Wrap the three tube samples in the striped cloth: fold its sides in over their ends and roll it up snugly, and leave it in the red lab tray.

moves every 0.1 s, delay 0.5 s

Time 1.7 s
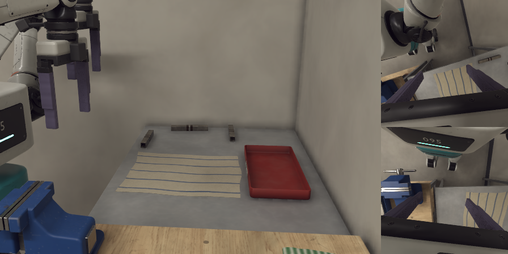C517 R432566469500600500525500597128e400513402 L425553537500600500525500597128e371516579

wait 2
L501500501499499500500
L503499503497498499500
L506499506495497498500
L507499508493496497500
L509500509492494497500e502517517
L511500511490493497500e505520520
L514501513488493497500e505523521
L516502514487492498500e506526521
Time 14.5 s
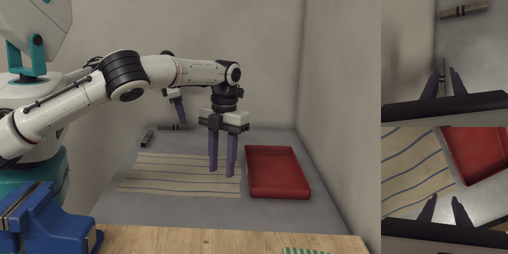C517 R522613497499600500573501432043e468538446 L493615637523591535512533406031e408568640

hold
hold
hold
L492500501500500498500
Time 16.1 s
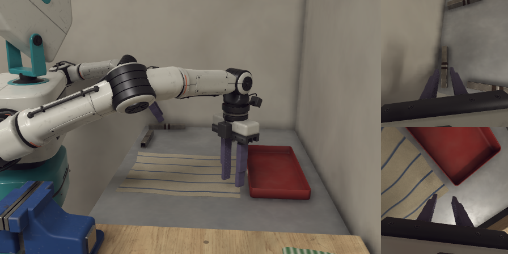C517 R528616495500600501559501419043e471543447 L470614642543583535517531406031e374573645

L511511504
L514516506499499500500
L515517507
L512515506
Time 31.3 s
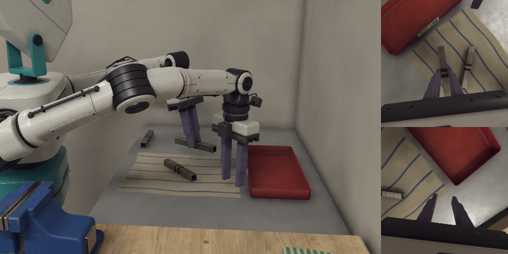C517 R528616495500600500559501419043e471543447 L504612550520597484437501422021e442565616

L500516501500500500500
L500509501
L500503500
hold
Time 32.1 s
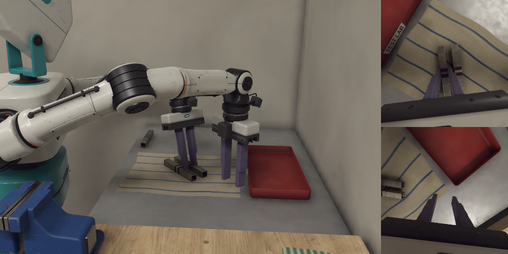C517 R528616495500600500559501419043e471543447 L500626541515597479419500442021e444571614

hold
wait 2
L500499500
L500491500
L499482501
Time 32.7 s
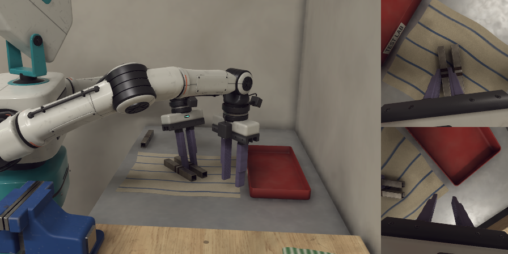C517 R528616495500600500559501419043e471543447 L500626540515597479419500442026e444571614

L495473508501503500500
L490470518502506501500
L482481532503509501500
L476495543504512501500
L473502547505514502500
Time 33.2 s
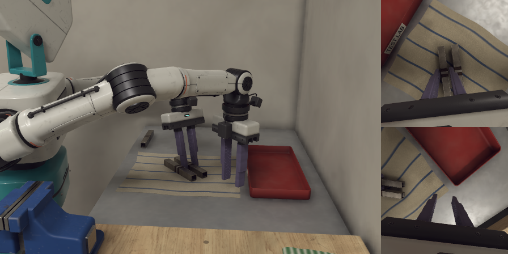C517 R528616495500600500559501419043e471543447 L500624541515597479419500442028e444570613

L473503547506515502500
L473504547506514502500
L473504548505514502500
L473503548505514502500e467500521
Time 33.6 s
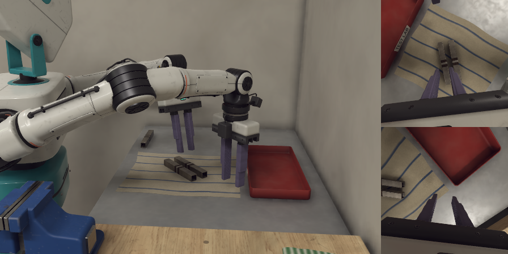C517 R528616495500600501559501419043e471543447 L496614549513597481414502449028e440566618

L474503548506514502500e466498519
L474503548506514502500
L474503547505514502500
L476502544505513502500
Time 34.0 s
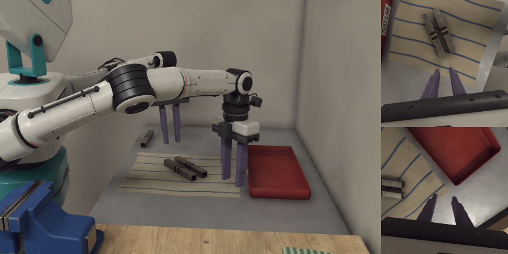C517 R528616495500600501559501419043e471543447 L484615569508599486405503468028e427568630

L478502540505512502500
L483502531504509501500
L489501520503506501500
L495500510
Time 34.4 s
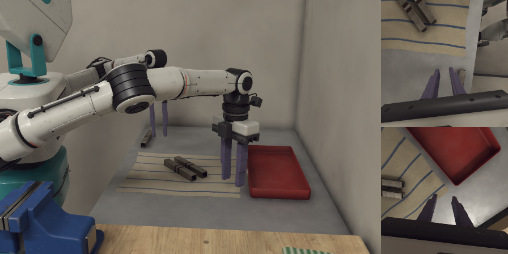C517 R528616495500600501559501419043e471543447 L472616591503600493401503490028e411568639

hold
L500500500500500500500
hold
L500502499500500500522
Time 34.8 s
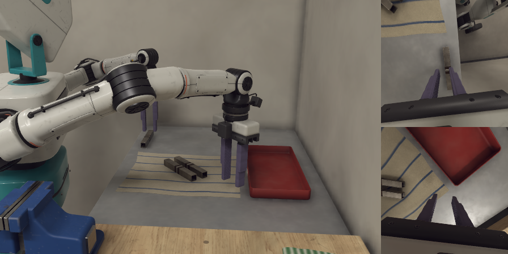C517 R528616495500600500559501419043e471543447 L462617608501600499400501508028e398570644

L500510497500501500500
L500519494
L500521494
L500519496
L499511498
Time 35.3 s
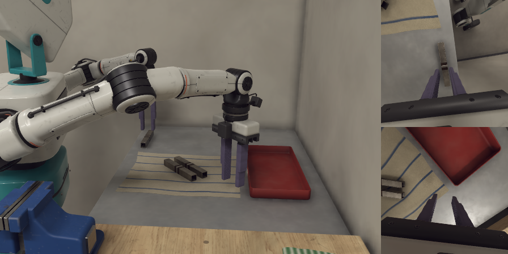C517 R528616495500600500559501419043e471543447 L461617611500600500401500510028e396570644

L499504499
L500500500
hold
hold
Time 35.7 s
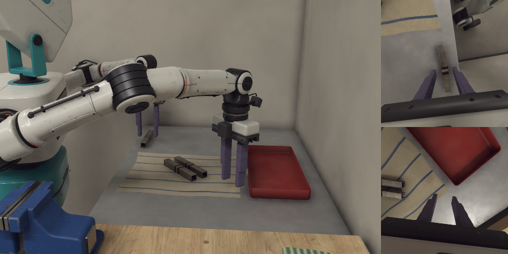C517 R528616495500600500559501419043e471543447 L461624609500600500401500511050e396572644

hold
L500500500500500500460
L500500500500500500460
L500500500500500500460
hold
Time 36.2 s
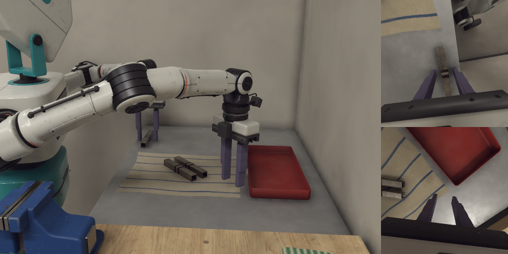C517 R528616495500600500559501419043e471543447 L461627608500600500401500511050e396572644

hold
L500500500500500500478
hold
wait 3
L500489500
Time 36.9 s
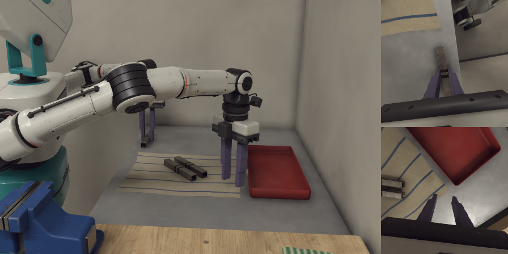C517 R528616495500600500559501419043e471543447 L461627608500600500401500511021e396572644

L501477498
L507467491500497500500
L515464482500494500500
L524476468500490500500e541486486
L532492457500486500500e547488481
L536499453500484500500e549490476
L536500453500484500500e547492472
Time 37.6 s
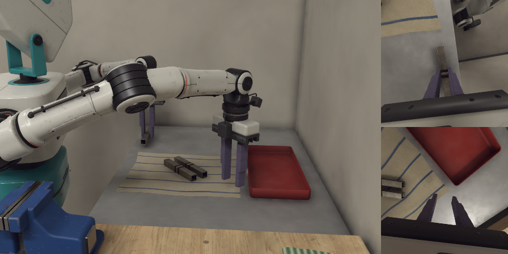C517 R528616495500600500559501419043e471543447 L461622608500600500401500511021e397571644

L535500453500484499500e545494468
L536500453500484499500
L536500453500484499500
L536500453500484499500
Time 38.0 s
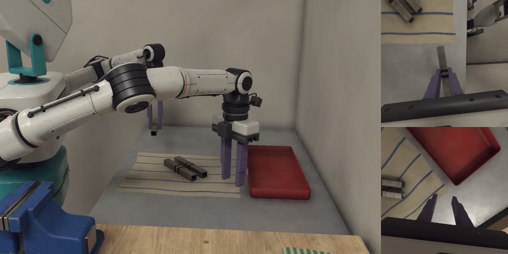C517 R528616495500600500559500419043e471543447 L471612595500600500400500496021e414566638

L536499453500484499500
L535501454500484499500
L529511463500487498500
L521520474499491498500
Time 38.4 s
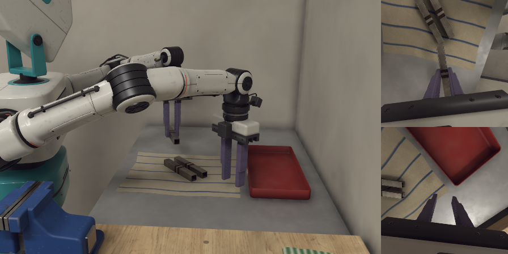C517 R528616495500600500559500419043e471543447 L487612574499600500404499471021e434563624

L511524487499496499500
L504523497
L500520501
L500516501
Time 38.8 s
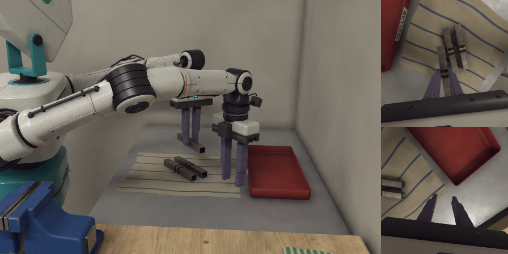C517 R528616495500600500559500419043e471543447 L502612553499600501414499449021e450561603

L500509500
L500503500
hold
hold
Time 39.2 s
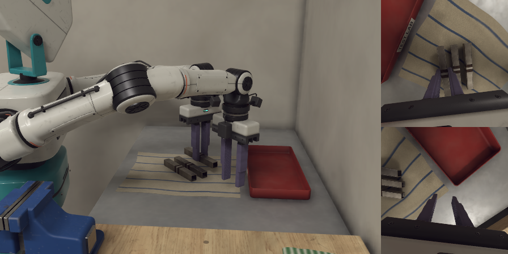C517 R528616495500600500559501419043e471543447 L508622546500600500419500442021e453565596

L500500500500500500510
L499500500500500500507
hold
hold
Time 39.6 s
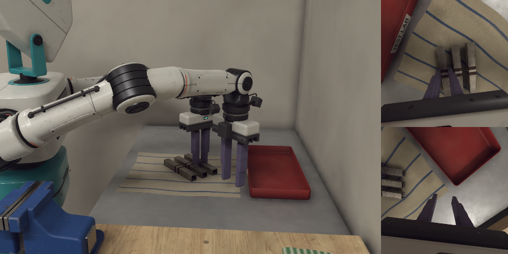C517 R528616495500600500559501419043e471543447 L508626546500600500418500442021e453568597

L500498500
L500492500
L499485499
L491484494
L483488488
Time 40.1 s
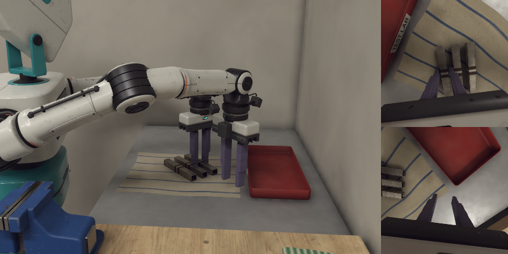C517 R528616495500600500559501419043e471543447 L508626546500600500418500442028e453568597

L482494488
L486498490
L492500494
hold
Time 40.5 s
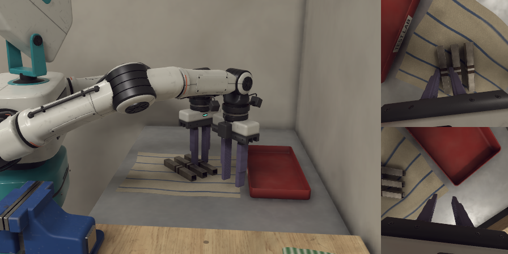C517 R528616495500600500559501419043e471543447 L508623546500600500418500442028e453566597

L500500500
hold
L500500500500500500540
L500500500500500500540
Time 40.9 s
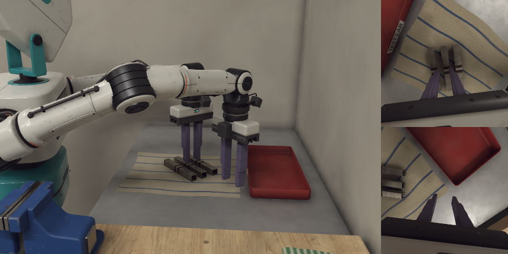C517 R528616495500600500559501419043e471543447 L501620541500600500419501442028e453565598

L500500500500500500540
L500500500500500500540
L500500500500500500540
L500500500500500500540
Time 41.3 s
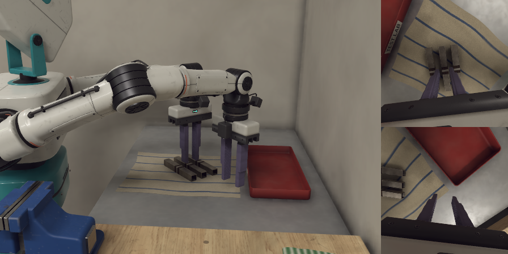C517 R528616495500600500559501419043e471543447 L500620541500600500418500442028e453565598

L500500500500500500540
L500500500500500500540
L500500500500500500525
hold
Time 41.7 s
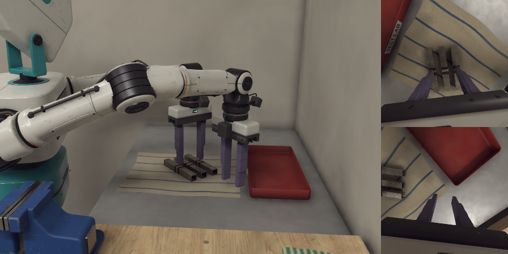C517 R528616495500600500559501419043e471543447 L500620541500600500418500442068e453565598

L500501500
L500507500
L500513500
L500515500
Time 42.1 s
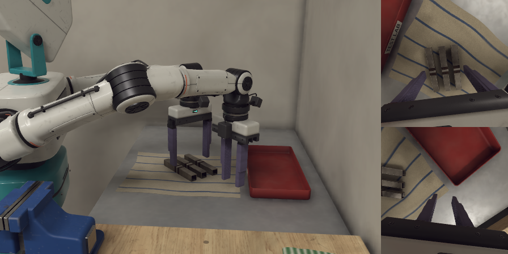C517 R528616495500600500559501419043e471543447 L500620541500600500418500442118e453565598

L500513500
L500508500
hold
hold
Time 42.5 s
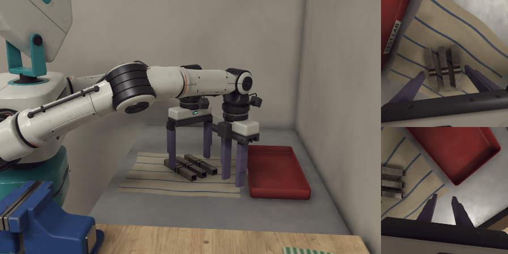C517 R528616495500600500559501419043e471543447 L500622541500600500418500442118e453565598

hold
hold
L500500500500500500460
L500500500500500500460
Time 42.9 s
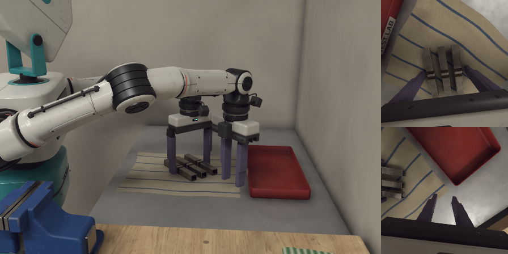C517 R528616495500600500559501419043e471543447 L500626541500600500418500442118e453568598

L500500500500500500460
hold
L500500500500500500460
L500500500500500500477
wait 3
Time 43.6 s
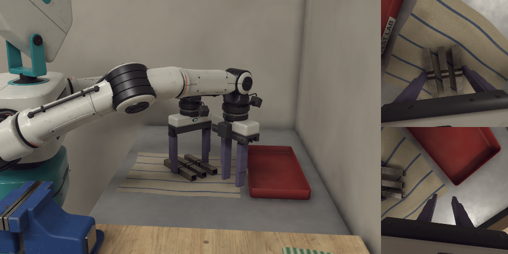C517 R528616495500600500559501419043e471543447 L500626541500600500418500442095e453568598

hold
hold
hold
L500500500500500500511
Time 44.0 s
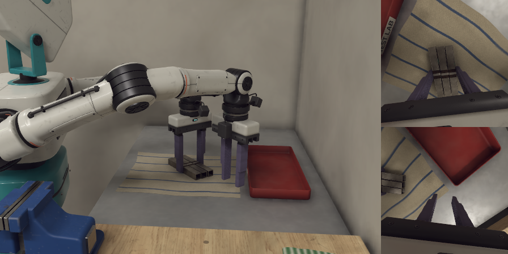C517 R528616495500600500559501419043e471543447 L500626541500600500418500442065e453568598

hold
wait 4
L500494500
L500484500
L496475504500495500500
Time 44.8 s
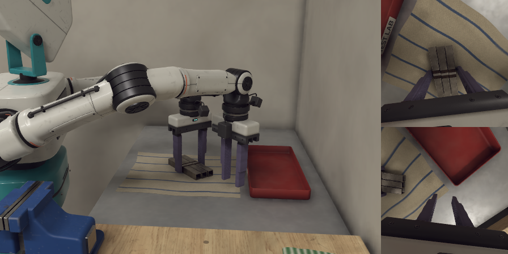C517 R528616495500600500559501419043e471543447 L500626540500600500419500442076e453568598

L488470509500487500500
L479477515500480500500
L473491519500475501500
L471501522500472501500
L470504522500470501500e481498529
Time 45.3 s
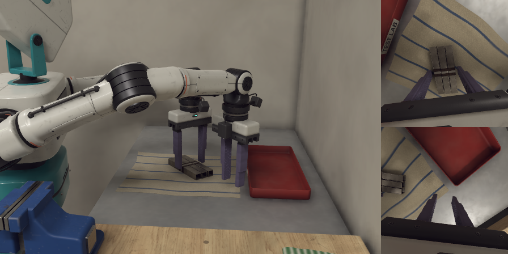C517 R528616495500600500559501419043e471543447 L500621541500600500419500441076e453566598

L470504521500470501500
L470504521500471501500
L470504521500471501500
L470504522500470501500
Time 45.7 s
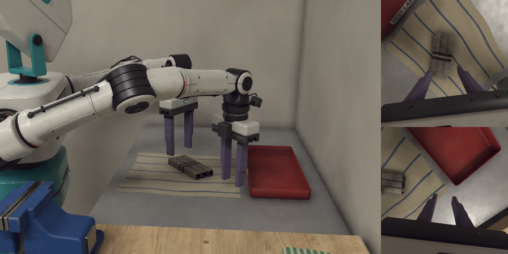C517 R528616495500600500559501419043e471543447 L490614548500600500442500418076e448562606

L470504522501470501500
L471504522501471501500
L471503521500472501500
L472503520500473501500
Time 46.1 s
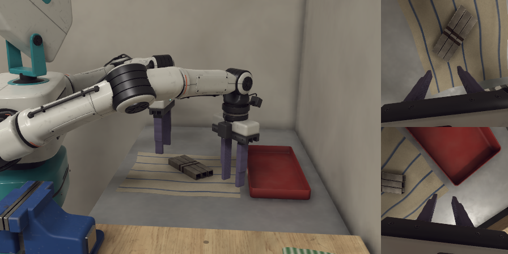C517 R528616495500600501559501419043e471543447 L477616557501600500484500401076e439562619

L477503516500477500500
L484502512501483501500
L490501507501490501500
L496501503
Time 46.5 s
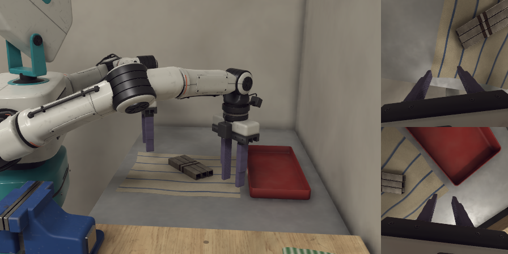C517 R528616495500600501559501419043e471543447 L464618567500600500529500404076e427563630

hold
hold
hold
R506504504 L503505502500500500468
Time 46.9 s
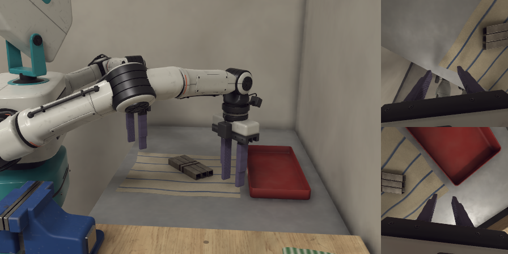C517 R528616495500600500559501419043e471543447 L455619573500600500557500418076e417564636

R511510507 L506511504
R509519506 L508515505
R504524503 L507517504
R502522501 L504515502
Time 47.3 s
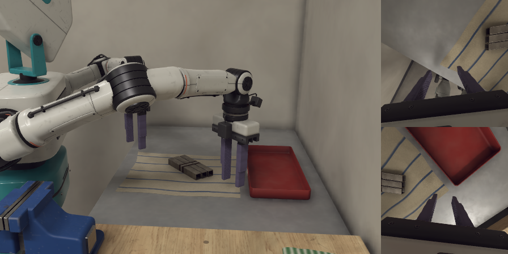C517 R528616495500600500559501419043e471543447 L454619574500600500558500419076e416564637

R501516501 L502511501
R500508501 L501505500
hold
hold
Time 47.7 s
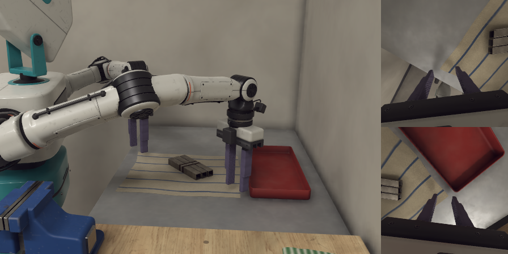C517 R532622497499600500559501419043e472547451 L457624575500600500558500419054e416566637

R500502500499500500460 L500503500500500500460
R498502502499500500460 L502503498500500501460
R497502504500500500460 L503502496500500501460
R496502505500500500462 L504503495
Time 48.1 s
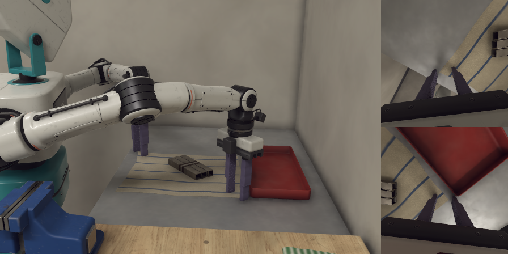C517 R532627497500600501558501419043e473550451 L457627576500600500558500419043e415568638

R497502504 L504503495501500500463
R497502505 L503503495
R497503505 L503502496
R497504504 L502502496
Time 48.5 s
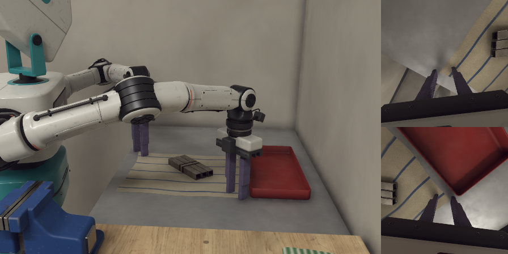C517 R531627498500600500558500419027e473550451 L458627575500600499558499419043e416568637

R497504503 L502503497
hold
R499503501
hold
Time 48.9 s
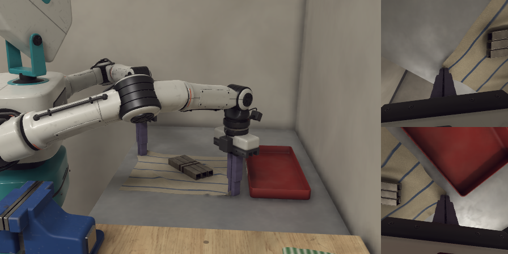C517 R530627500500600500558500419001e473550452 L460627573501600500558500418002e419568636

hold
R499492502
R496483506
R493469511
R489461515
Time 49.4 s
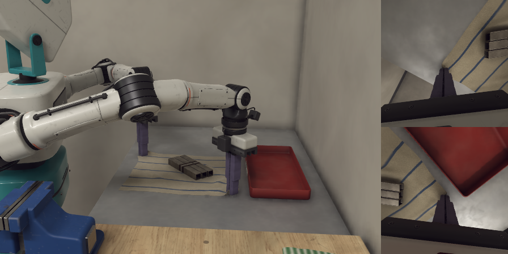C517 R529627501500600500558500419001e473549452 L460627572500600500558500418002e420568635

R484460522501500501500
R479466530503500503500
R475473535504500503500
R473480539504500503500
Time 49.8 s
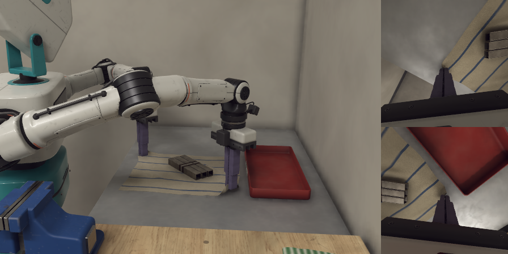C517 R528622503500600500558500419001e472548453 L460627572500600500558500418002e420568635

R471492542505500504500
R471504542506500505500
R472515540507500505500e499503510
R474521536507500504500
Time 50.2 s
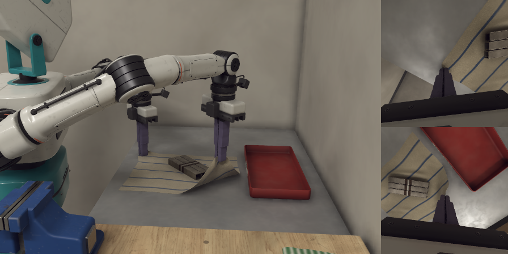C517 R520606514498600503558504419001e469541457 L460627572500600500558500418002e420568635

R479526530506500504500
R483529525505500504500
R488525519504500503500
R492518512504500502500
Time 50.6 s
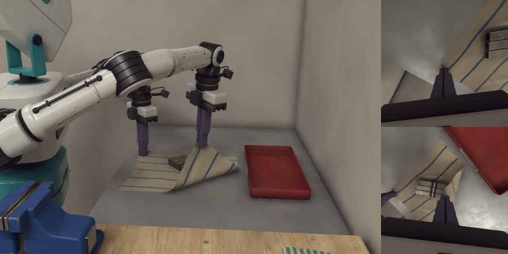C517 R507604532492599511558513419001e467539464 L460627572500600500558500418002e420568635

R496510506
hold
L500503500
hold
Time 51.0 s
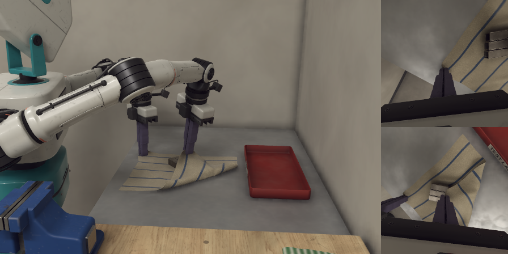C517 R497615544486597518557523421001e468543467 L460627572500600500558500418002e420568635

hold
R500500500500500500520
hold
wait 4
R501499500
